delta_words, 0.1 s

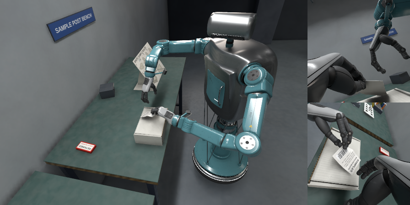R -81 640 889, 16 97 18, -64 23 -73, 68, tips 15 6 125, 21 89 125, 4 89 126. L -59 664 764, -61 49 62, 62 78 -1, 0, tips 15 -44 124, 21 -53 126, 4 -53 125. Base. Camera 1604, -6 61 79, 99 10 0

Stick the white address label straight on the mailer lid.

R right 5 up 14 away 25 tipaway 0 open 1t500500500i500500500m500500500 L left 12 up 14 away 4 tipaway 0t503492497i499508497m500501500 B500500500
